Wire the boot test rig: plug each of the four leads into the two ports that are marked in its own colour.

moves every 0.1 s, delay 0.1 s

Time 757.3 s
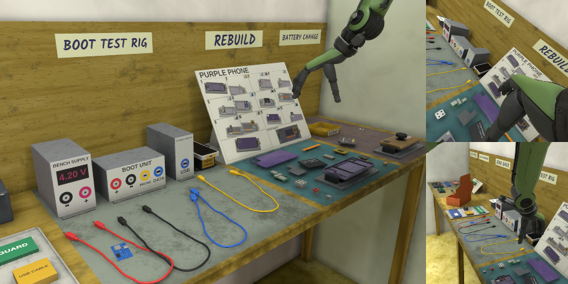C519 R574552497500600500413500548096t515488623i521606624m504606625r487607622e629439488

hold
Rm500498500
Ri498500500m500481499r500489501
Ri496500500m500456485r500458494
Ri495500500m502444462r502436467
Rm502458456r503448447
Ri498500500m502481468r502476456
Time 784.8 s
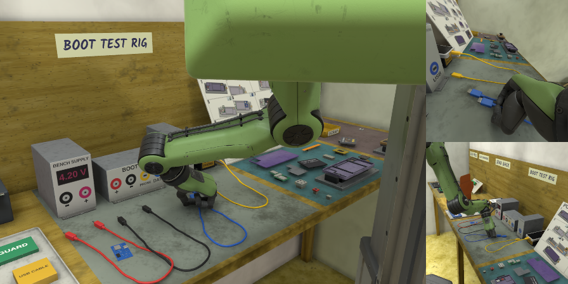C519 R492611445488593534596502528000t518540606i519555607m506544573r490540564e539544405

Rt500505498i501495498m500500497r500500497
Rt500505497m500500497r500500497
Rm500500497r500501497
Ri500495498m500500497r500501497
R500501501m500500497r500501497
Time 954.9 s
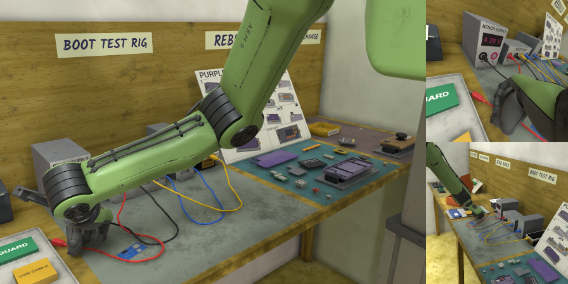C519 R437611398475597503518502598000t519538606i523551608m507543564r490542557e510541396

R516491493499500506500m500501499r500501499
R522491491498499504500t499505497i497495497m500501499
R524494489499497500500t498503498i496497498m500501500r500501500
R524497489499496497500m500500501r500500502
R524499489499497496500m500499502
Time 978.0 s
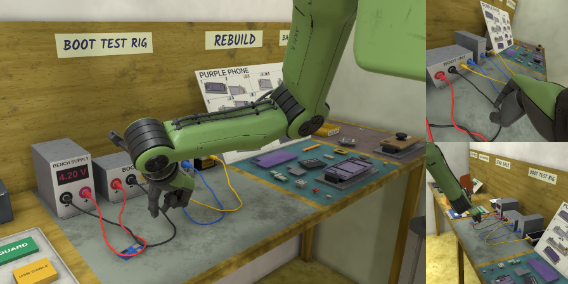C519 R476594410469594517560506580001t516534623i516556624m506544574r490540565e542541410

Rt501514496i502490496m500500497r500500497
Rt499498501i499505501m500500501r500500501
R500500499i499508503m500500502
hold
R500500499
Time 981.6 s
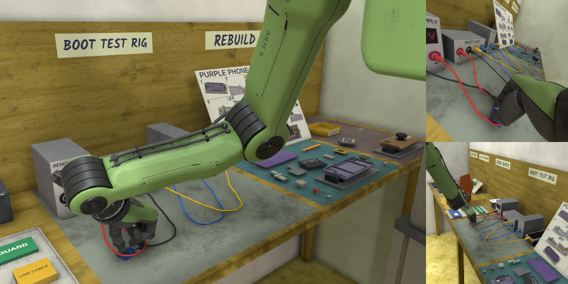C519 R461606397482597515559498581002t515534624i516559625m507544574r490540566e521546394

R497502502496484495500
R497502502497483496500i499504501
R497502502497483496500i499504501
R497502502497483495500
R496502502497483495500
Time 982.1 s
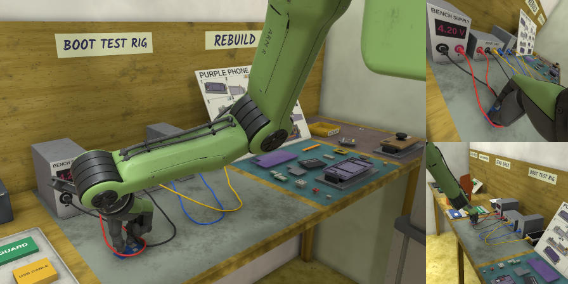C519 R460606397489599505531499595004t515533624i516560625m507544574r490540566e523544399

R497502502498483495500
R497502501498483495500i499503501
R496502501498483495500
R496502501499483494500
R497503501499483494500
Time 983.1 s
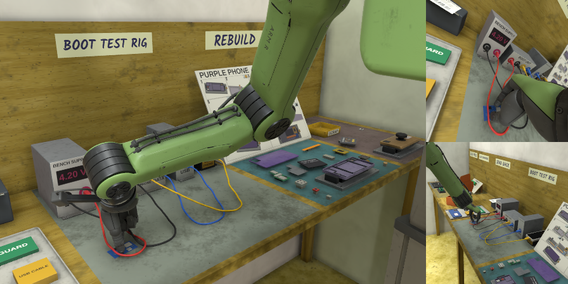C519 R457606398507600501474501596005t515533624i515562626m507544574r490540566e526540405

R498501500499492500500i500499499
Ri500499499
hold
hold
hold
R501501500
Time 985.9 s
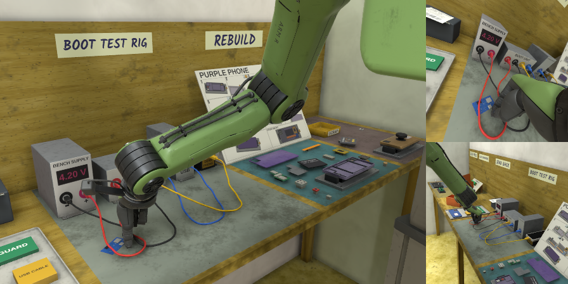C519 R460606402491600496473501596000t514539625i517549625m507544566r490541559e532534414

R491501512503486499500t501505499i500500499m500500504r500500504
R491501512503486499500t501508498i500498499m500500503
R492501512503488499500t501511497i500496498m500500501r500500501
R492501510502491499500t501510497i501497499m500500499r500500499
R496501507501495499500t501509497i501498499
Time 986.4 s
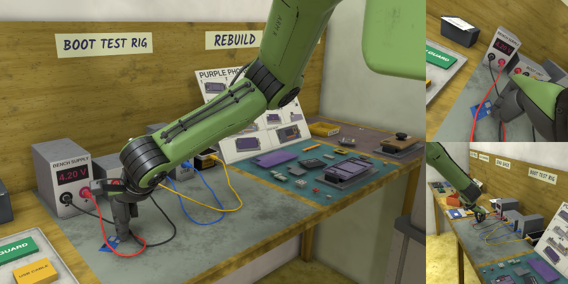C519 R455606407493600499451497587000t515537625i518548624m506544570r490541563e531529419

Rt501508497i501499499
hold
R499501503500500500500t500510497i500497499m500500499r500500499
Rt501511496i501495498m500500498r500501498
Rm500500497r500500497
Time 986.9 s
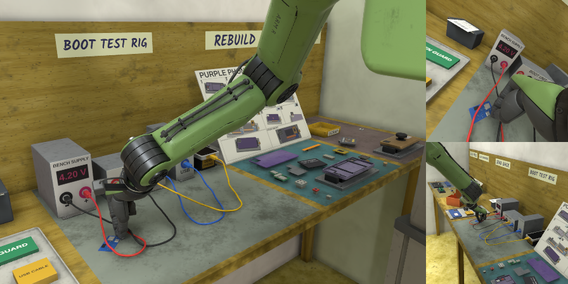C519 R454606408493600500446497584000t515538624i519548625m506544568r490541561e530528420

Ri501496498m500500497r500501497
Rt500507497i499500499m500500497r500501497
Rt500505498i499503500m500500499r500501499
R499500501t500504498i500503500r500500501
R499493498501503500500t500501499i500506501m500500503r500499503
R499485495502505501500t500496500i499512502m500500506r500499505
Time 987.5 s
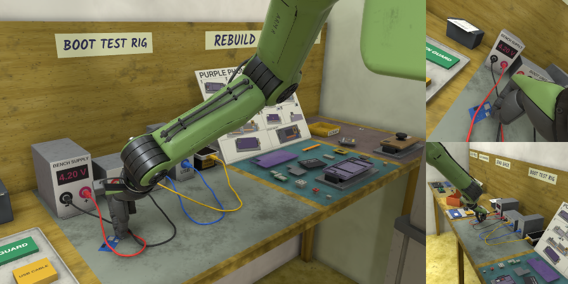C519 R454606409494600500447497584000t514537624i519548625m506544565r490542558e530528420

R499481496503509501500t500492500i498518502m500500506r500499506
R500484499503514501500t500493501i498514501m500500506r500499505
R497486496502517501500t500496500i498507499m500500504r500499504
R493488491500517502500t500500501i499501499m500500503
R488489484498517503500
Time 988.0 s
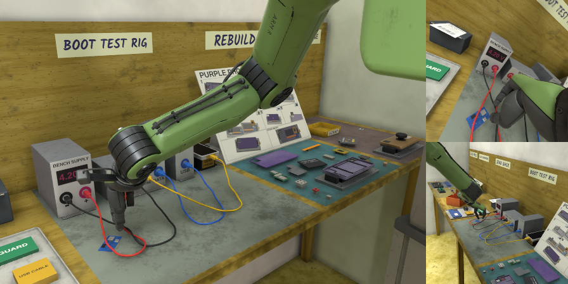C519 R453599407492600505463492593008t514530624i517563626m506544573r490541565e527530418

R486490481496516504500t500502500
R484493482496516503500i499499500
R485498485496517502500
R487505487496517501500
R491511489496516499500
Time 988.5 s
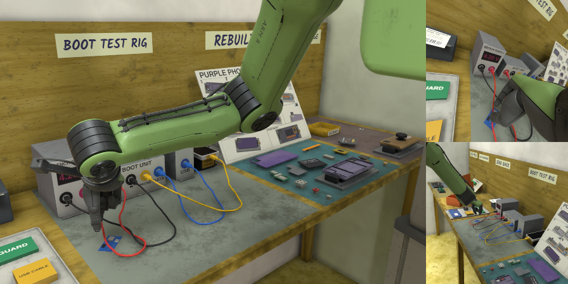C519 R445595398488599502496498600005t514532624i515562626m506544574r490540566e517540403

R496519493496513499500
R499523496497509499500t501501501
R500521499497505500500
R500515500t501501500
R503509498499499501500
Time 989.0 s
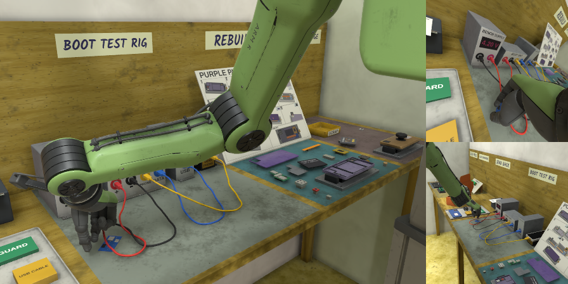C519 R444604395490599498513503599005t515533625i515562626m506544574r490540566e514544396

R506503496499496500500
R508500494499495499500
R510500493499495498500
R510500492499495498500
R510500492499494498500i500499499
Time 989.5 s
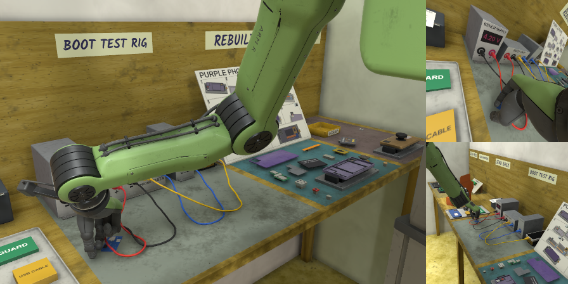C519 R447606393491599496508505600004t515533624i515562626m506544574r490540566e517544397

R511500493499494498500
R511500493499494498500
R511500493499495498500
R511500493499495499500
R510500494499495499500
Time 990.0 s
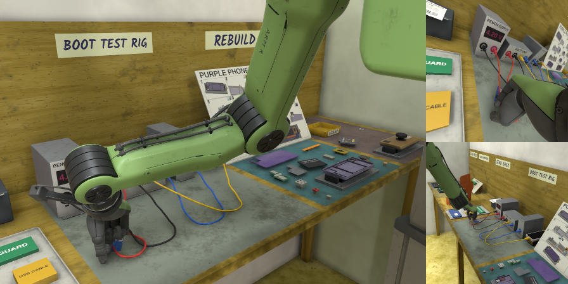C519 R453606389495600493498507600003t515533624i516560625m506544574r490540566e522544398

R508500495499496499500
hold
hold
R500500499
hold
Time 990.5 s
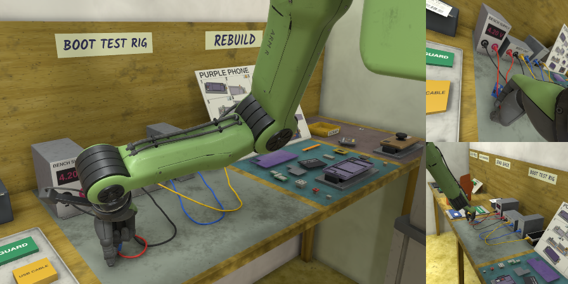C519 R456606388497600492493508599003t515533624i516560625m506544574r490540566e525544399

R500499500
R495497500501498498500
R490493501502497497500
R485493504502495496500
R483495508502494496500
R484499511502494497500
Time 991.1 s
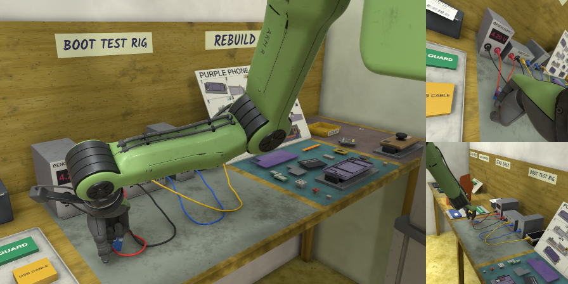C519 R452604389502600494488506599003t515533624i516560625m506544574r490540566e520544398

R488503512502495498500
R495506510501496499500
R500507506500497500500
R505505503500499501500
R509502502500500502500
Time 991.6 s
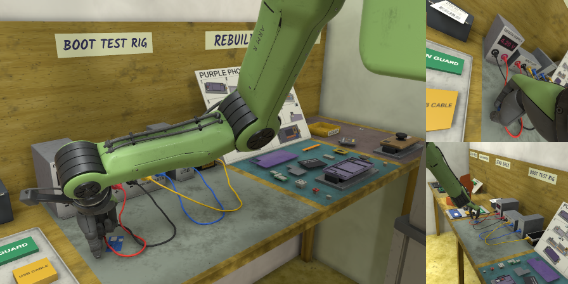C519 R448605393504600496481504598003t515533624i516560625m506544574r490540566e518543399

R511500502
R511500502i500500501
R510500502
R508499502501500500500
R501497498500500500500
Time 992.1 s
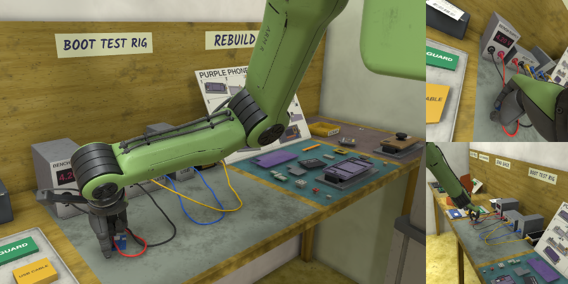C519 R453606394502600497481504598003t515533624i516560626m506544574r490540566e523542402

R492492492
R490482489500504502500
R493474490501509504500
R498473492501511505500
R501477495501510504500
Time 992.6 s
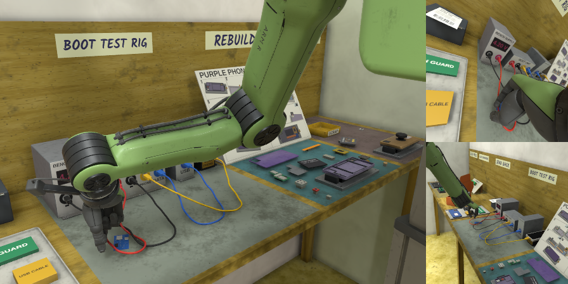C519 R450599391499600497487503599003t515533624i516560626m506544574r490540566e520542401

R502487498501506503500
R500495499
R500500500500501500500
hold
R500499499500500500500t500496500i500504499
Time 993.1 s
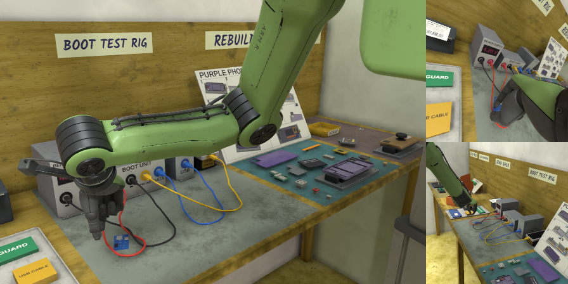C519 R451593390495600498496501600003t515533624i516560626m506544574r490540566e519542401

R500489498501498502500t500488500i500512499
R499477499502497505500t500480500i499520500
R500465502503495508500t500480500i499520500
R502459505504495512500
R508460509505498515500i500506500
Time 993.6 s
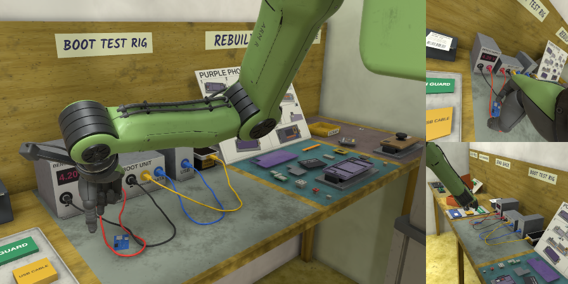C519 R450582390486599501491498600033t515513624i515581625m506544574r490540566e520537409

R514465513504502517500
R519471514503505517500
R522475513501507517500
R523478511499507517500
R523481509498507515500
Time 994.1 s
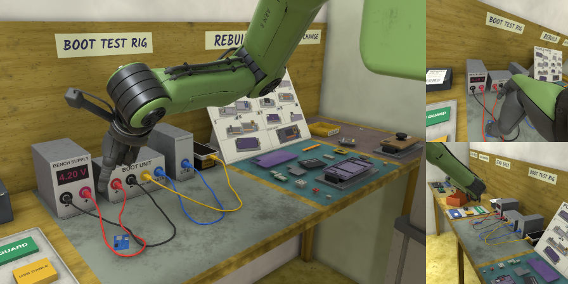C519 R458565397457590507499492600039t515509624i515584625m506544574r490540566e524517427

R519485506498506512500
R514489503498504508500
R508494501498502504500
hold
R500500500500501500500
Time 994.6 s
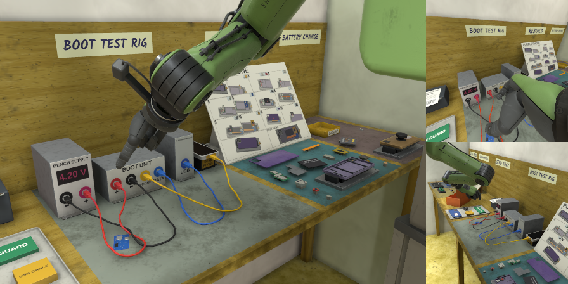C519 R465559399444582507507496600039t515509624i515584625m506544574r490540566e522506432

hold
hold
hold
hold
hold
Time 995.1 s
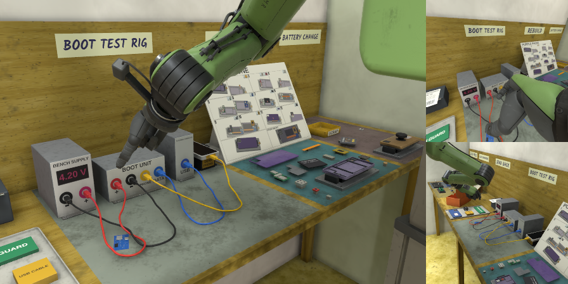C519 R464559399444582508508496600039t515509624i515584625m506544574r490540566e523507432

hold
hold
hold
hold
hold
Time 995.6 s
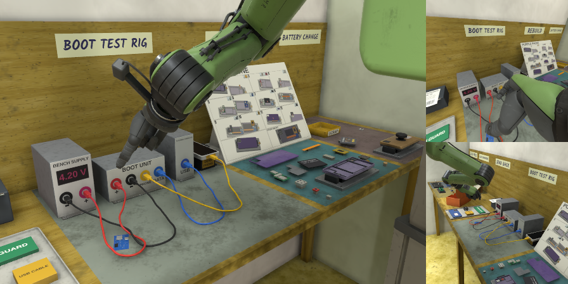C519 R464559399444582508508496600039t515509624i515584625m506544574r490540566e523507432

done
